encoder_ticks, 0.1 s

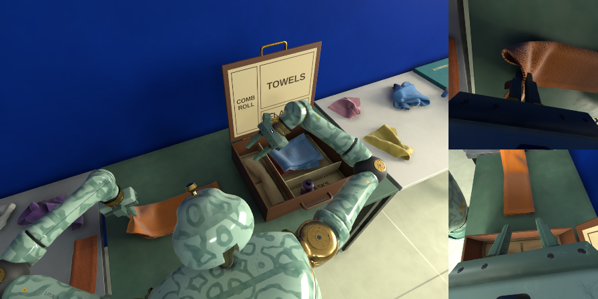R joints 114 72 -75 105 -74 93 -88, 504 -250 212, 6 73 -68, 99 5 15, 49. L joints 132 54 -105 114 138 -99 86, 504 227 104, 2 -12 -99, -3 -99 12, 8. Torso joints 157. Base. Camera -30 48 924, 62 -22 -75, -38 -92 -5
3344,2873,1196,3245,1200,3103,1047,49,3548,2668,855,3340,3617,918,3023,8,157,0,0,2048

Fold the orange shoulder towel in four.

3344,2873,1196,3243,1200,3106,1044,49,3552,2661,854,3337,3623,914,3028,8,157,0,0,2048
